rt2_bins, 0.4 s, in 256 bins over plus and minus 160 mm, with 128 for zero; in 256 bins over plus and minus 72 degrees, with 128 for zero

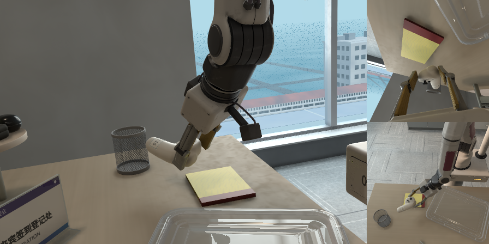R 336 -315 88, 17 -63 -76, 81 52 -25, 65. Camera 469 354 325, -17 -95 -25, -97 20 -10

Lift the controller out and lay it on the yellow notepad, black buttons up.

0 106 155 110 136 118 80 157
